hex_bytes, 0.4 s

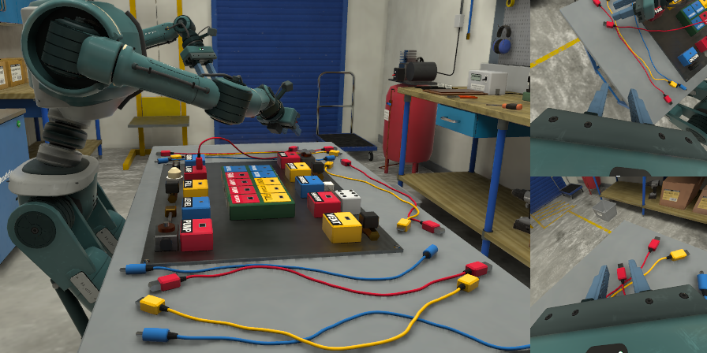R 80 266 1442, 43 54 72, 85 2 -53, 36. L -176 133 1594, 44 82 -37, -63 -1 -78, 36. Base. Camera 336, 0 27 96, 100 0 0

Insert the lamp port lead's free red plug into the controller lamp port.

7D57DA8947DA838805AD5800800800800800800AC4800800800
